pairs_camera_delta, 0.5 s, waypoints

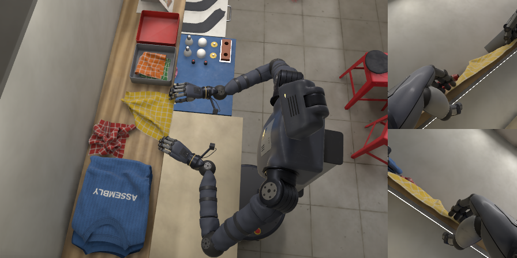R -93 -143 1566, -87 25 43, -49 -29 -82, 37, tips 15 21 124, 21 72 126, 4 73 126, -13 73 121, -27 75 109. L -123 69 1475, -70 -13 70, 50 62 61, 37, tips 15 -22 124, 21 -75 125, 4 -74 125, -13 -72 122, -27 -74 109. Base. Camera 1784, 1 -39 -92

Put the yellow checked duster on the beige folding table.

R: position x=-3 y=+1 z=+1 rotation rx=-0.5 ry=-2.9 rz=+1.9 thumb thumb_x=+0 thumb_y=-1 thumb_z=+0 index index_x=+0 index_y=+0 index_z=+0 middle middle_x=+0 middle_y=-1 middle_z=+0 ring ring_x=+0 ring_y=+1 ring_z=+0 little little_x=+0 little_y=+0 little_z=+0 | L: position x=+1 y=+0 z=+0 rotation rx=+1.1 ry=-1.3 rz=+1.0 grip=-1 thumb thumb_x=+0 thumb_y=+1 thumb_z=+0 index index_x=+0 index_y=+2 index_z=+0 middle middle_x=+0 middle_y=+2 middle_z=+0 ring ring_x=+0 ring_y=-1 ring_z=+0 little little_x=+0 little_y=-1 little_z=+0
